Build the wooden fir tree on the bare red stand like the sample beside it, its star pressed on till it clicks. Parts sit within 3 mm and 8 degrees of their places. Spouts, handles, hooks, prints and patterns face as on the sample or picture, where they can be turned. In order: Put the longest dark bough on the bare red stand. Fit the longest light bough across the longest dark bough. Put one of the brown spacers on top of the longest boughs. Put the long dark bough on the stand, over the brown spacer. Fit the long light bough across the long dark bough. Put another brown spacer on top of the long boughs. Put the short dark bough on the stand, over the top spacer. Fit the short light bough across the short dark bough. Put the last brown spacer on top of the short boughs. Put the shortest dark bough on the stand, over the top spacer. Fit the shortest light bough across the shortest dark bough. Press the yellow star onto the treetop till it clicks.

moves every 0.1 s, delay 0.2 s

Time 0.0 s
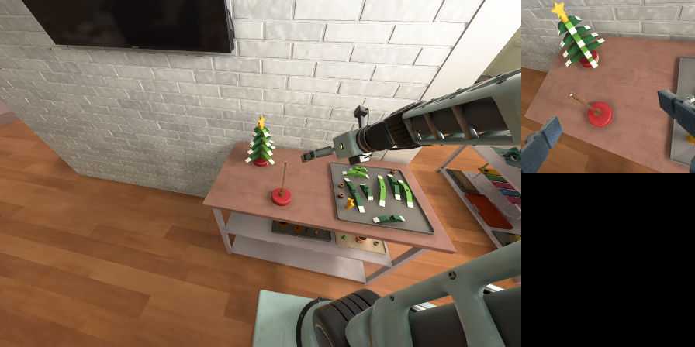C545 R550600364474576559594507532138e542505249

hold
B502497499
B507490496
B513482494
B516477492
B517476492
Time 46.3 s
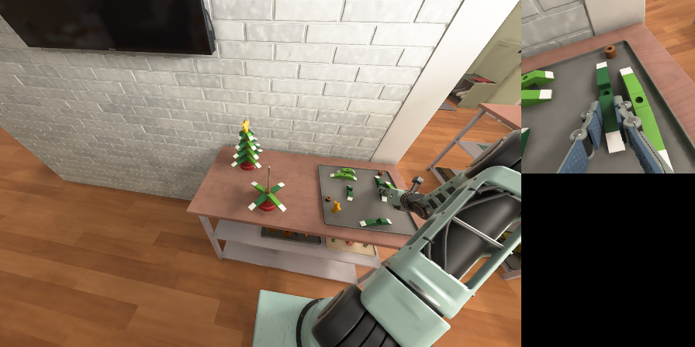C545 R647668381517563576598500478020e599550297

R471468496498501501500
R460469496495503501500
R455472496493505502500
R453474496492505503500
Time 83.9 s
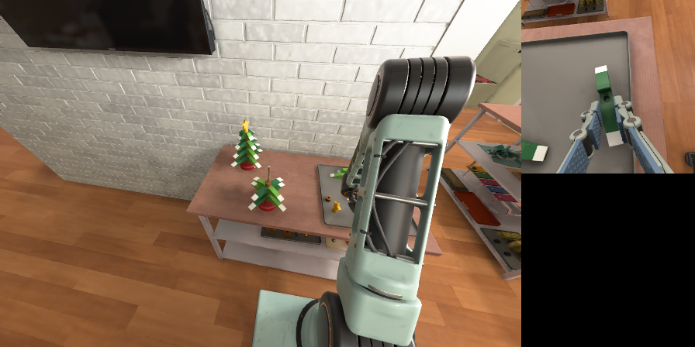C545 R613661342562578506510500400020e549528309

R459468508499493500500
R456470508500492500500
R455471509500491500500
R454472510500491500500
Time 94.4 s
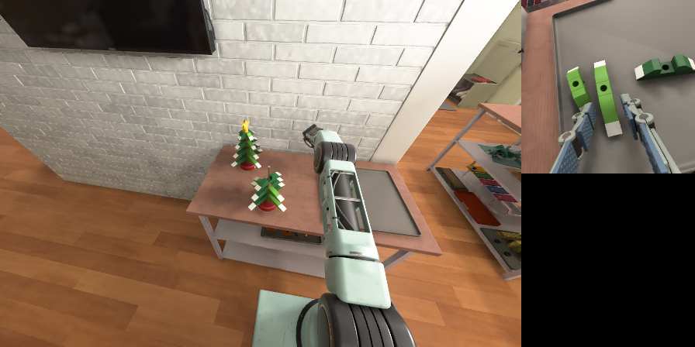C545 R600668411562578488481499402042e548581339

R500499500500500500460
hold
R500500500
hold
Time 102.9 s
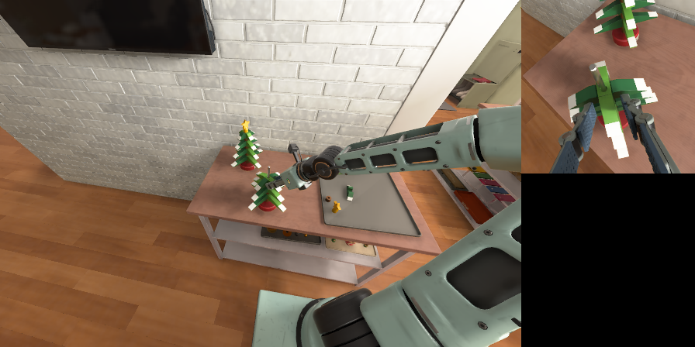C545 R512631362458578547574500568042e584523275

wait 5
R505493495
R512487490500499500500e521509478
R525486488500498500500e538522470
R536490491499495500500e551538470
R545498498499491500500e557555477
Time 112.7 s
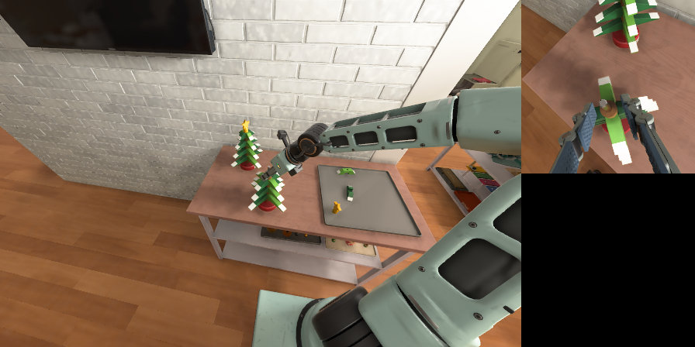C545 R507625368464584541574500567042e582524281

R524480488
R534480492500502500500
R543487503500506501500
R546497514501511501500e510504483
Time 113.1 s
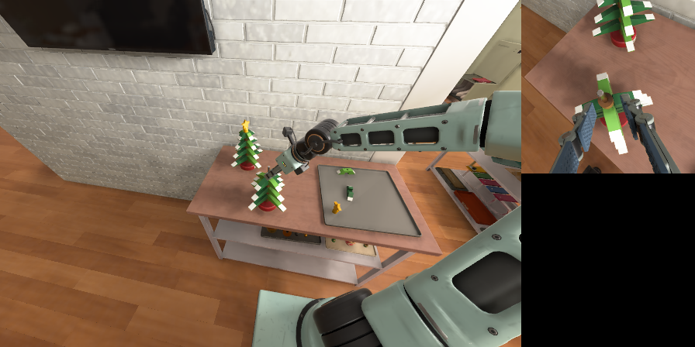C545 R512619365464584541575499567042e588525274

R547507520501515501500e498496490
R548512521501517501500e491491495
R548515519502518500500e487489499
R548517516502518500500e483487502
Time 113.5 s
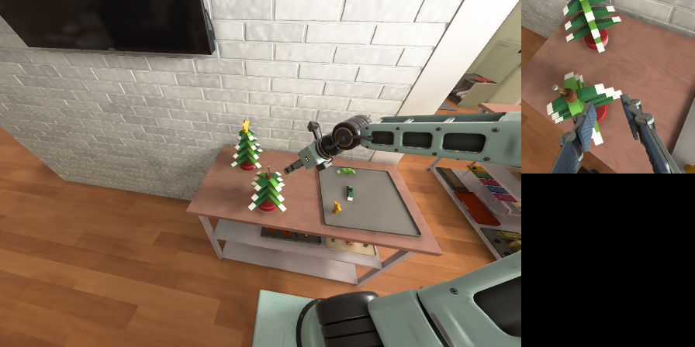C545 R531617369469583547584500555042e593527265

R547519513502519500500e479486505
R548521510502519500500e476485509
R547523504502518500500
R545522500502517499500
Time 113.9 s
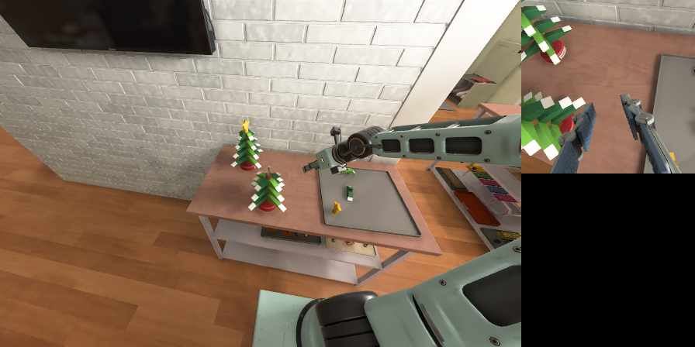C545 R552625377482581555595501530042e588523266

R539521496501516499500
R533518494501514499500
R530516493501513499500
R529514493501512499500
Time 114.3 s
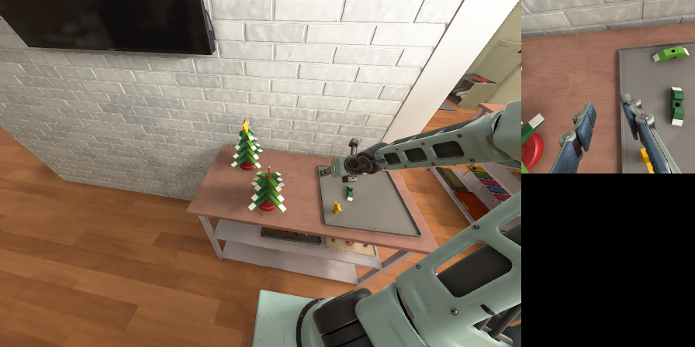C545 R571635377496580560600501506042e576517273

R533518490501514499500e478502524
R539523487501516499500e485506526
R540525487501515499500
R538525488501512499500
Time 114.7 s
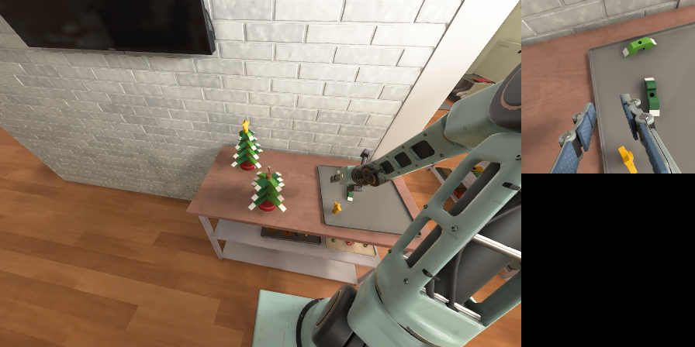C545 R584643374508579561599501487042e564516283

R531520492500507499500
R523516496500504499500
R511508499
hold
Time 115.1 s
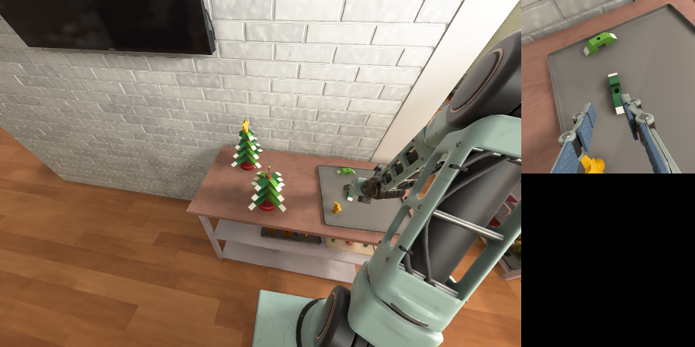C545 R600653370518578560596500470042e565521292

hold
R500500500
R501502501
R502511504
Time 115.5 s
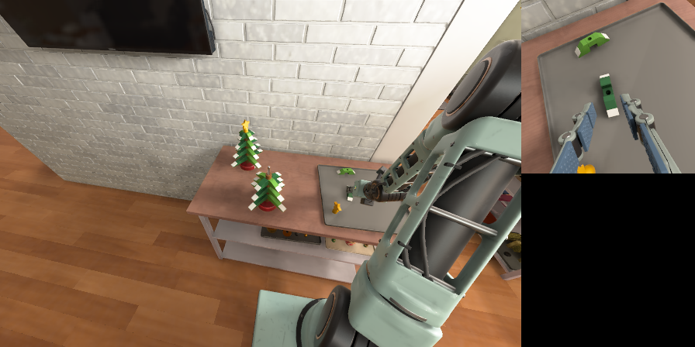C545 R603655369520578560595500469042e566522294

R502521507
R502526508
R503524507
R502519507
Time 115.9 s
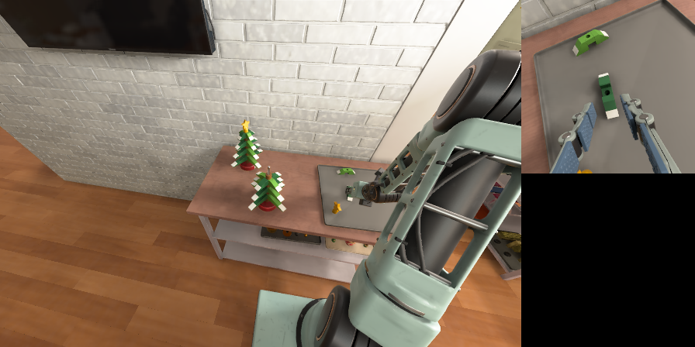C545 R603660371520578560595500469042e567526299

R502514505
R501507502
hold
hold
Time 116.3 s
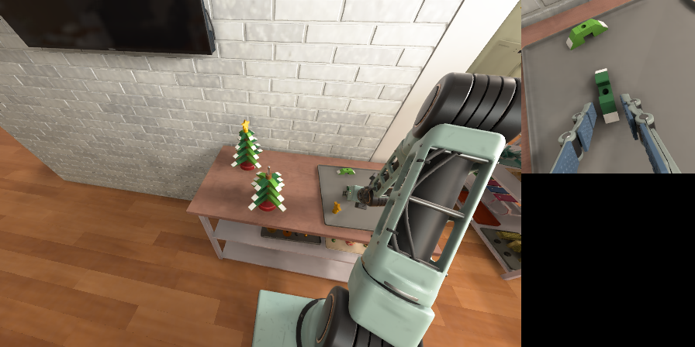C545 R604668374520578560595500469042e569532306

R500500500500500500460
R500501500500500500460
R500500500500500500460
R500500500500500500466
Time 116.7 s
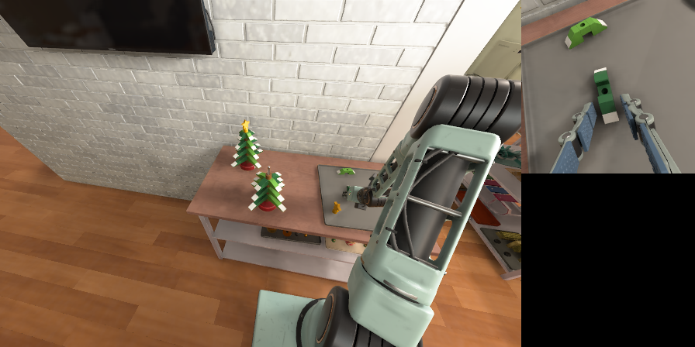C545 R604669374520578560595500469042e569533306

hold
hold
hold
hold
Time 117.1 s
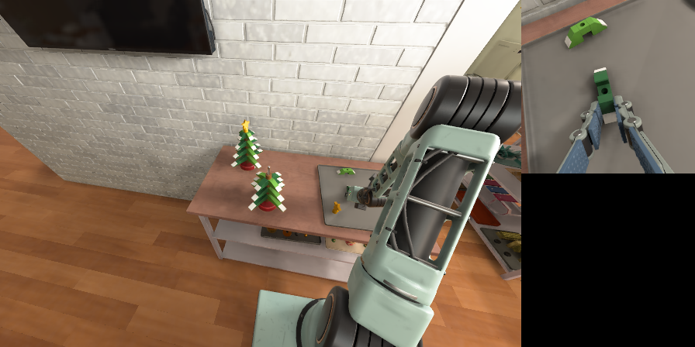C545 R604669374520578560595500469020e569533307

R500489500
R500477500e492484486
R498463501e489476476
R497454502e490472466
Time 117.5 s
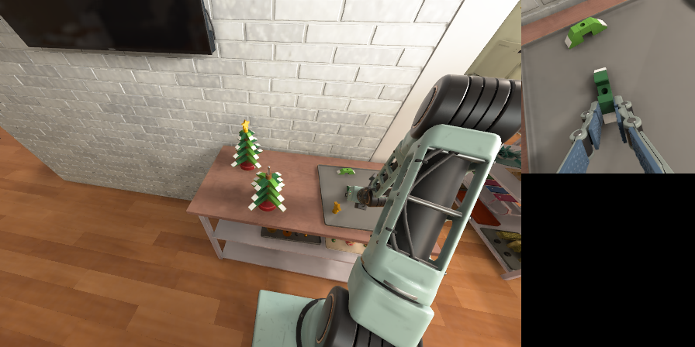C545 R604667374520578560595500469020e569532305

R495450503e492472460
R491449504e494475459
R487449507e495478459
R483450509
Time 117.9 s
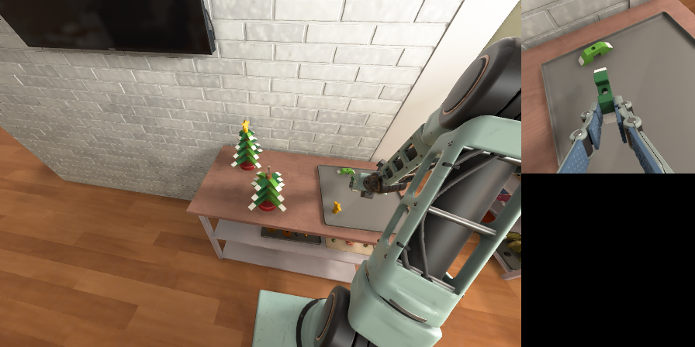C545 R603649375520578560595500469020e564520292

R478453512500501500500
R473456513500503501500e486489477
R467461514500505501500e478490485
R464464514500507500500e473492492
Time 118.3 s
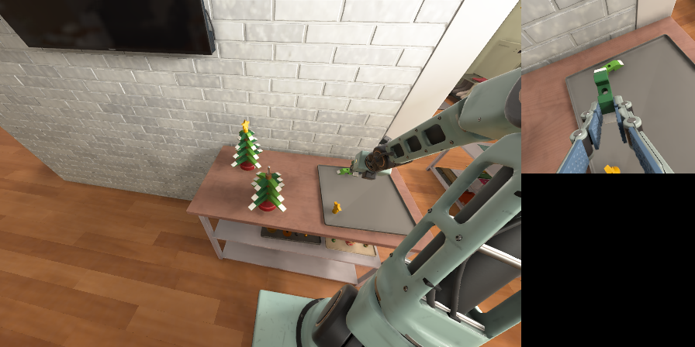C545 R596627378521578559595499468020e561512276

R460469514500507500500
R457472512500507500500
R454476509500508500500
R452480506501508500500
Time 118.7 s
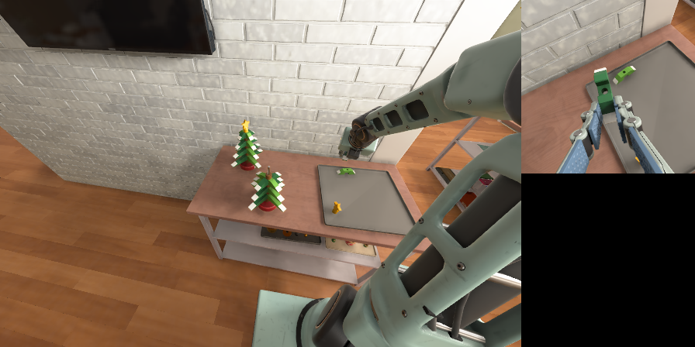C545 R581611384526578557591500459020e550508271

R450485502501507500500
R449488498500507500500
R449493494500507500500
R449496490500507501500
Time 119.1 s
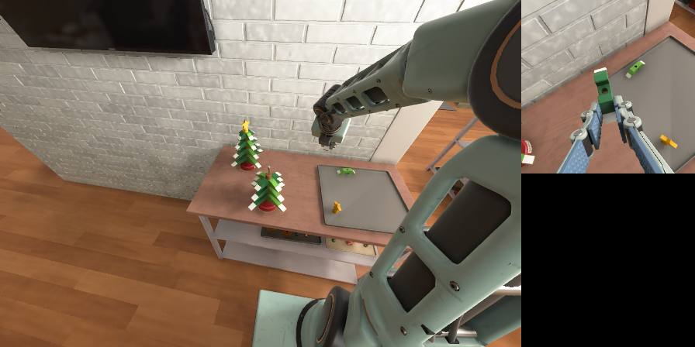C545 R560602386533578554586500449020e542507271

R449499485500508501500
R450501481500508500500
R451504479500507500500
R453507477499507501500
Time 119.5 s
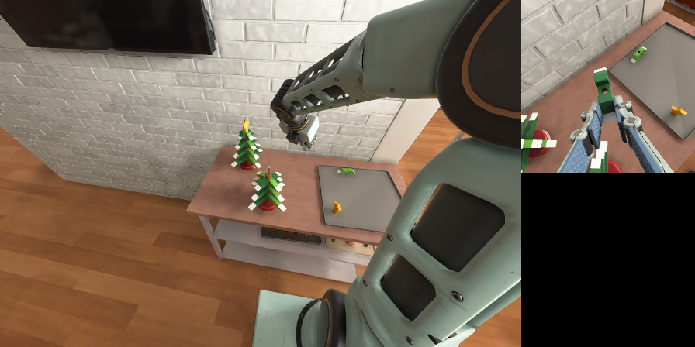C545 R538600382538578550580500439020e538507272

R454509475499508501500
R455510476499507500500
R458511478500505500500
R464511482500504500500
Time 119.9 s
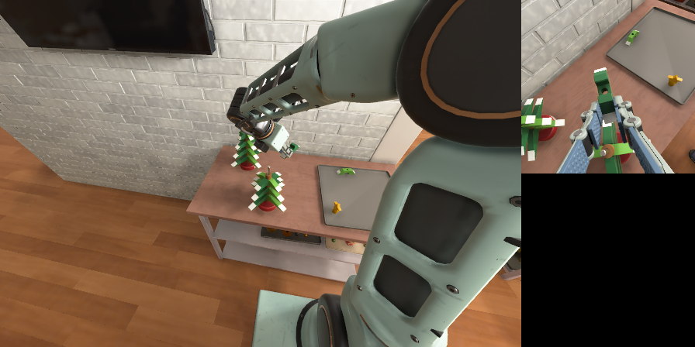C545 R517602372544578545572500431020e533509276

R473509488
R482507494
R491504497
hold
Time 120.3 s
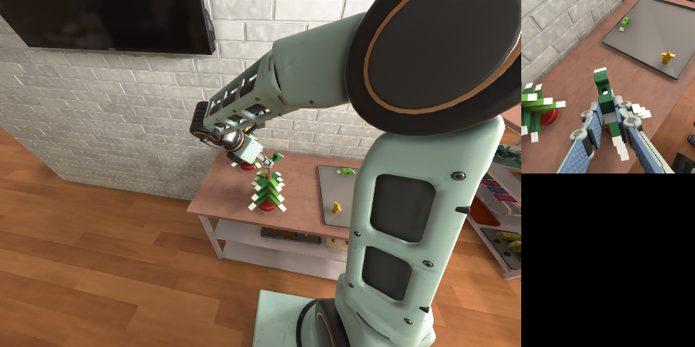C545 R501607364547577543568500426020e528511283

hold
hold
R500505500
R500509500
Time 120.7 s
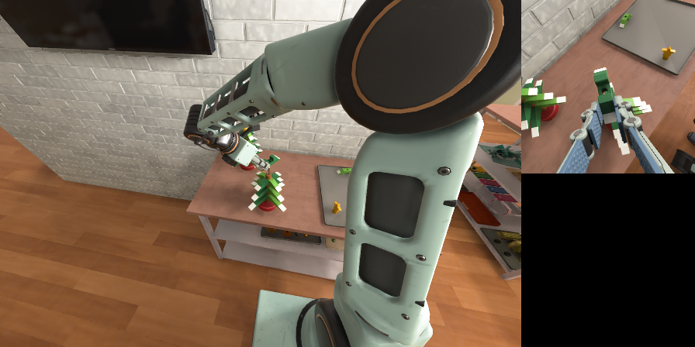C545 R499608363547578543568500426020e527512284

R500510500
R500509500
hold
hold
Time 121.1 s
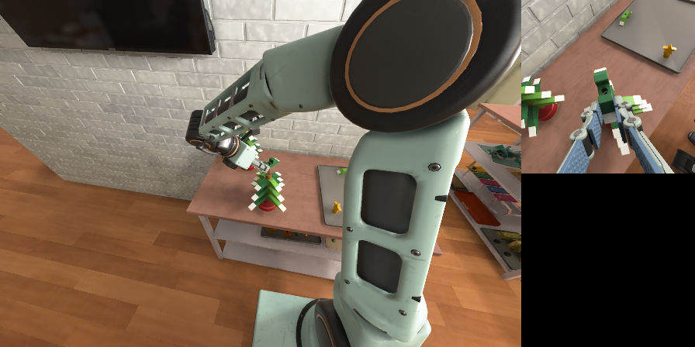C545 R499611363547578542568500427020e527513286

hold
R500507500
R500514500
R500519500
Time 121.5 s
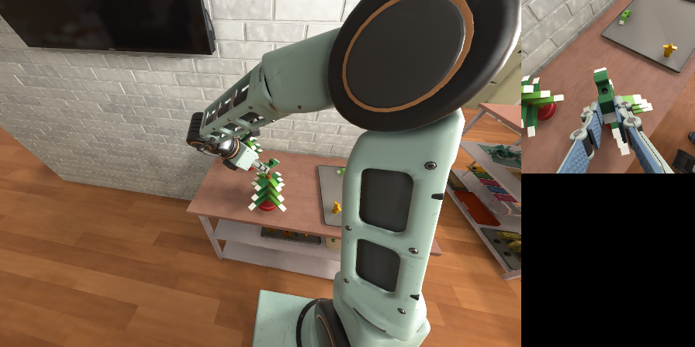C545 R499612363546578543568500427020e526513287

R500518500
R500514500
R500508500
R500503500
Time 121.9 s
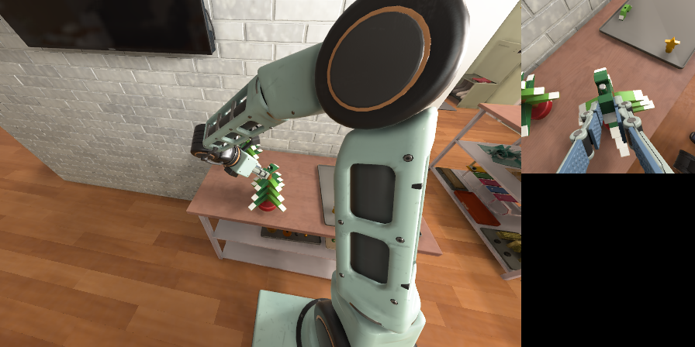C545 R499620363547578542568499426020e525515290

hold
hold
R500500500500500501522
hold
hold
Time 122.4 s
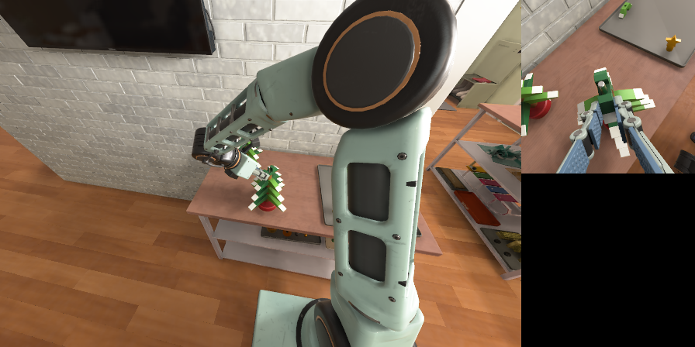C545 R499621363547578543568500427020e525516291

hold
R500500500
hold
hold
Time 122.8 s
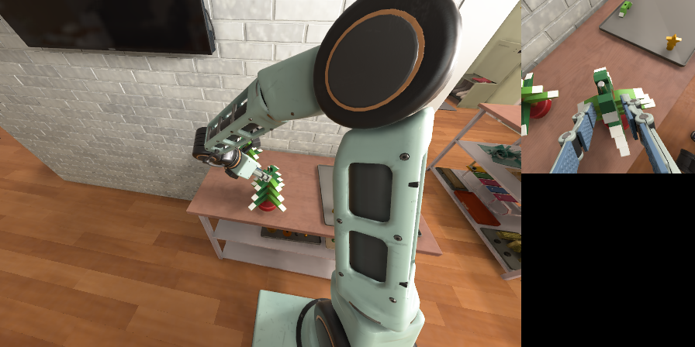C545 R499621363546578543568500427042e525515291

hold
R495493495
R491484491
R495472491
R507468496499501499500
R526474508500503499500
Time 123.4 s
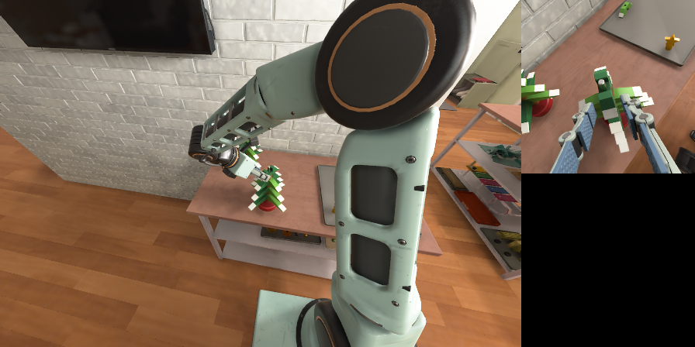C545 R497618361546578543568500427042e525514289

R540485519500505499500
R547495525500508499500
R546501526501509499500
R546506527501510499500
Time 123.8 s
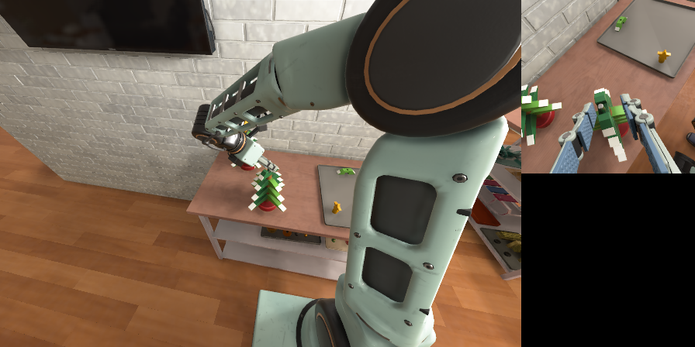C545 R507607364548577541565499424042e529511282

R546508527501510499500
R545512526501509498500
R545514526501509498500
R544517526501509498500
